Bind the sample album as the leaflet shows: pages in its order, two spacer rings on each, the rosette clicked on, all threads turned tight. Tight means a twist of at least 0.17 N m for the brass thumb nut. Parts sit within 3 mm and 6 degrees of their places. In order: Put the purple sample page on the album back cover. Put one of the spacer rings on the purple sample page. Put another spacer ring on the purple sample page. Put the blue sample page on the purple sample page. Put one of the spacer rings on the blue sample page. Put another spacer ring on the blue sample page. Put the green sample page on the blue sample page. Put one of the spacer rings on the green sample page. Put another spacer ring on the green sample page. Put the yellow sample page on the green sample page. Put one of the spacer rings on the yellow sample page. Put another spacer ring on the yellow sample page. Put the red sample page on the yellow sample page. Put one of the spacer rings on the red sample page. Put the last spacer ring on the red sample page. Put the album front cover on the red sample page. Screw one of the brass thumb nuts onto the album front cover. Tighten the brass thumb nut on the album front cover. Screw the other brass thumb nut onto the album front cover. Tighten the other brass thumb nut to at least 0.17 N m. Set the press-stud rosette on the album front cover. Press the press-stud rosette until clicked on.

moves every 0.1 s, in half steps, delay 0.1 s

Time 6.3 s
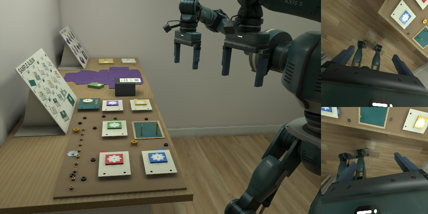C521 R528567531501600500447500585110e564528595 L558554440500600500446501584110e616512394

hold
R500494500 L500494500
R500480500e500480500 L500480500e500482500
R500464500e500464500 L500464500e500464500
R500454500e500454500 L500454500e500454500
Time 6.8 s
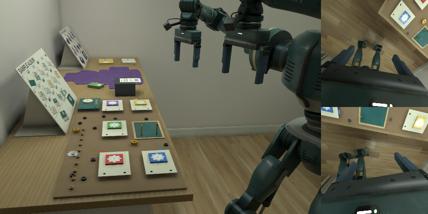C521 R528564531501600500447500585110e564527595 L558551440500600500446501584110e616511395

R500452500e500454500 L500452500e500454500
R500458500e500456500 L500456500e500456500
R500472500e499470502 L500472500e501466498
hold
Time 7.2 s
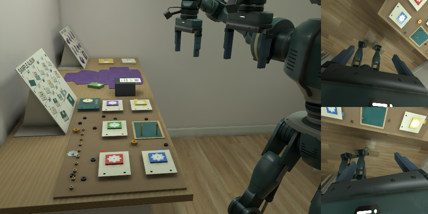C521 R528555531501600500447500585110e564517595 L558542440500600500446500584110e616501395

hold
hold
hold
hold
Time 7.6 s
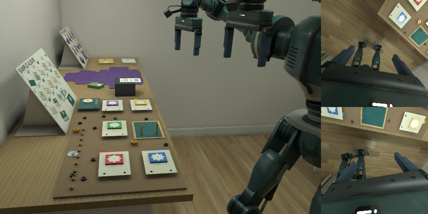C521 R528554531501600500447500585110e564515595 L558541439500600500446501584110e616499394

hold
B503497497
B508492493
B514487489
B519483486
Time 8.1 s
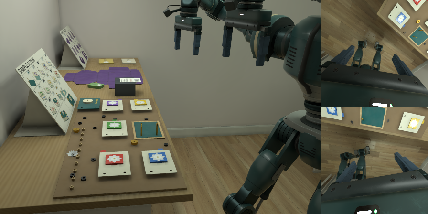C521 R527554533501600500447500585110e563515596 L556541441500600500447500585110e613499395

B524478482
L500500500 B528474478
B531471475
B534468473
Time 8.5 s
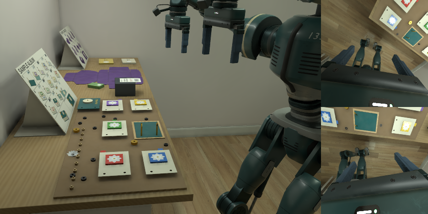C521 R514554543501600500453500588110e553515605 L538541449500600500452500588110e589499401

B537465471
B539462469
B540461467
B541461467
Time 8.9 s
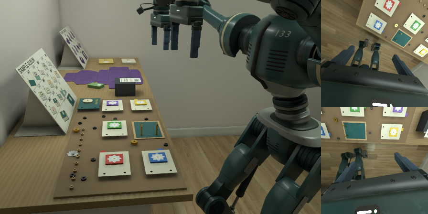C521 R500554557501600500459500591110e545515615 L516541462500600500459500591110e567499409

B541461467
B540461468
B539462468
B538464470
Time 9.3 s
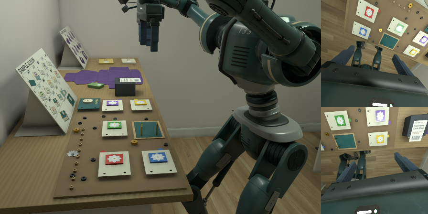C521 R483554576501600500469500595110e533515630 L490541480500600500468501595110e535499423

B535467472
B532470474
B528473477
B525477480
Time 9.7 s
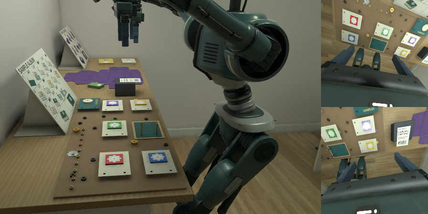C521 R471554595501600500477500597110e525515643 L469541498500600499477501597110e509499437

B520481484
B515486488
B510491492
B505496496
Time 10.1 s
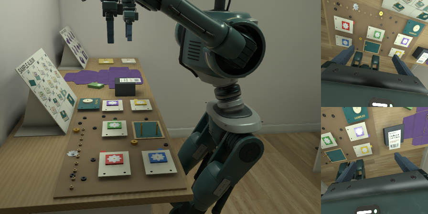C521 R464554606501600500482500598110e521515652 L457541510500600499481501598110e495499446

hold
hold
hold
hold
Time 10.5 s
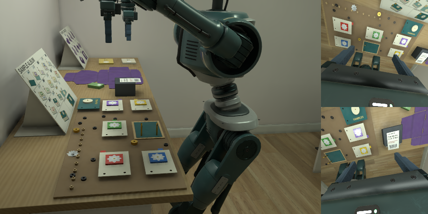C521 R463554607501600500482500598110e520515653 L456541511500600500482501598110e493499448

hold
hold
R499502502
R501506504498502499500
R500510506498506499500e505508504
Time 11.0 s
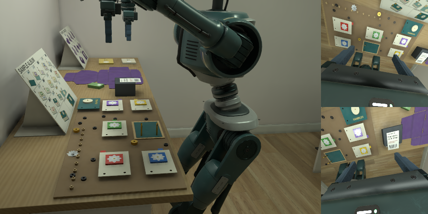C521 R463555608501600499483501599110e520516653 L456541511500600500482500598110e493499448

R500512506497506501500e509506503
R500516506496506501500e509512505
R501520509496508501500e510520508
R499526510496510499500e507524509
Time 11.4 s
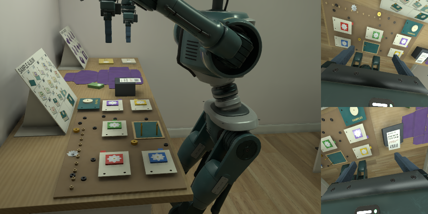C521 R463557609501600497487503599110e522518654 L456541511500600500482500598110e493499448

R499530508494510498500e506524506
R499532504492510499500e506526506
R498534499492510499500
R497538497494508500500
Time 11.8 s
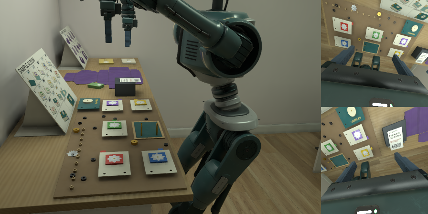C521 R463564610501600492494508600110e523523655 L456541511500600500482500598110e493499448

R496542492492508497500e498536506
R496542488492506497500e492538504
R493542483492504497500e489538502
R494544476492504497500e485532501
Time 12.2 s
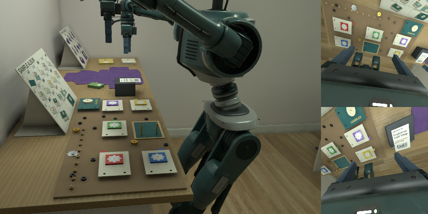C521 R462573608502599487500513599110e523530657 L456541511500600500482501598110e493499448

R492544469494502498500e482534498
R491542465494500498500e480532497
R493540461496498499500e475528493 Le502498501
R491536459498496499500e470524494
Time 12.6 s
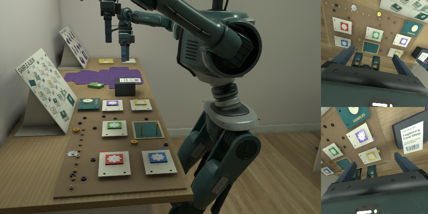C521 R461582601504598482501518598110e519537656 L456541511500600500482500598110e493499448

R491536454498494499500e465518490 Le502498501
R493536455500494500500e464512489
R493530459502494501500e465506490
R495526462504494501500e464502487
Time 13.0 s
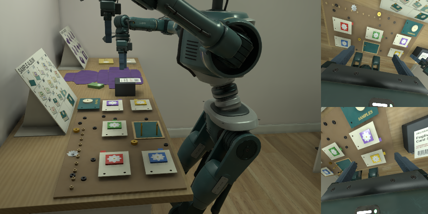C521 R459589592505598482497518598110e512541654 L456541511500600500482501598110e493499448

R495522466504494501500e465498485
R496520469506492502500e467496486
R497518473508492503500e469492487
R495516477508494503500e469486487
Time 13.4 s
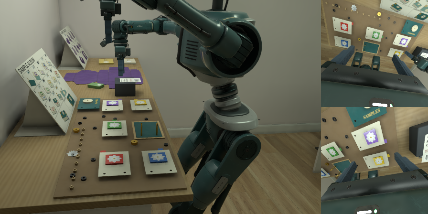C521 R458593585504599487491514599110e505541651 L456541511500600499482501598110e493499448

R495514483508494503500e474484489
R496512488509494503500e476484489
R497510490509494503500e481484489 Le500496500
R498508495508496503500e484484490 Le498506499
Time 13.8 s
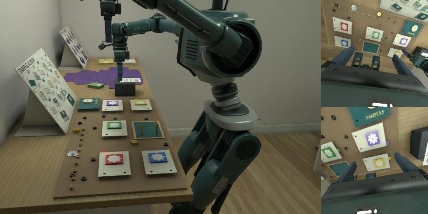C521 R457596582502600493486507599110e499538648 L456541511500600499482501598110e493498448

R497506497508498503500e489484494
R496506499506498502500e488488492
R498504499506498502500e490488492
R499502502e494490494
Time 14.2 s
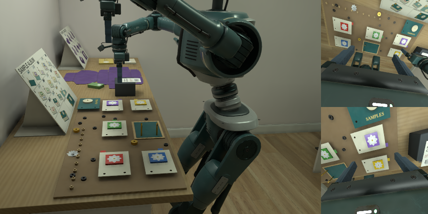C521 R456598581501600498484502599110e496535646 L456541511500600500482500598110e493499448

R499502502502500501500
hold
R500500500
hold
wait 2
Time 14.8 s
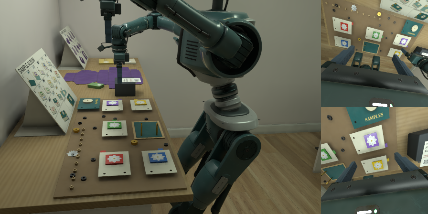C521 R456598581500600500484500599110e495534646 L456541511500600500482501598110e493499448

L498520487500500500460
L498542470500500500460
L494564451500500500460
L493576442500500500460
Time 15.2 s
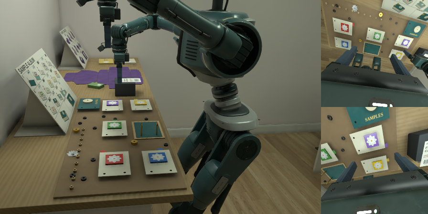C521 R456598581500600500484500599110e495534646 L456547507500600500482500598093e493501444

L493584438500500500460
L493584436500500500460e512538443
L493584436500502500460e514534448
L495584437500502500466
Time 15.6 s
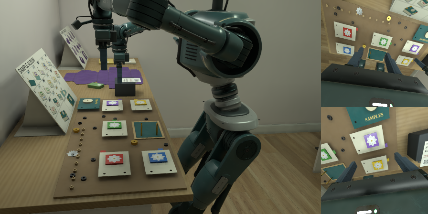C521 R456598581500600500484500599110e495534646 L454565494500600500482500598057e494510432

L494584439
L493584438
L493584438
R498504499500498500460 L494584439
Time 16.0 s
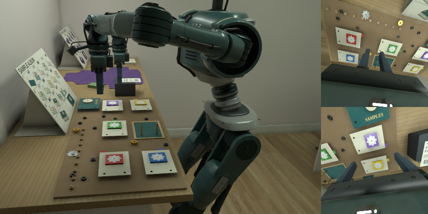C521 R456598581500600500484500599110e495534646 L453585479500600500483500599028e498522420

R489526496 L493584436e521538465
R477552494502500501500 L493582436e519538471
R467578492 L493584438e518540474
R463590491 L494586440e516538478
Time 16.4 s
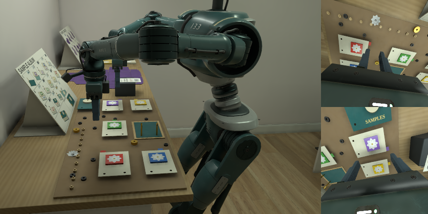C521 R452608580500600500484500599080e490536643 L451603465501600500483500599028e502531413

R470576494 L494584447e515536482
R480552495499498502500 L495580456e508536490
R492526497 L499564474500502500500
L498544487
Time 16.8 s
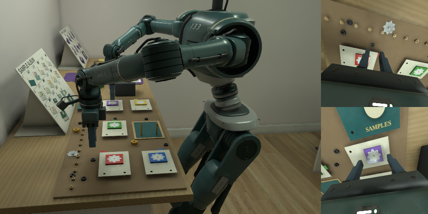C521 R448620579500600500483500599070e486539639 L451619457501600500483500599028e504537411

L499522496
hold
hold
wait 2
R498514499
